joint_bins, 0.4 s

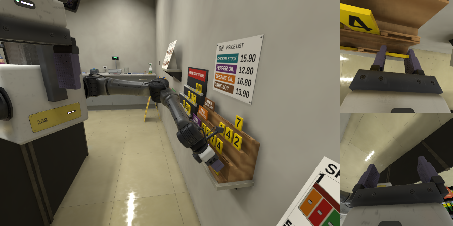R joints 141 41 -123 85 -55 98 -144, 518 -294 420, 0 0 -100, 0 -100 0, 94. L joints 91 17 -113 68 55 -69 98, 727 165 66, 57 35 -75, 53 -85 0, 46. Torso joints 253. Base. Camera 757 -416 454, -35 88 -31, 93 38 2

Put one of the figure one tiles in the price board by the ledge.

128 128 128 128 128 128 128 255 130 129 129 130 129 126 127 96 128 128 128 128
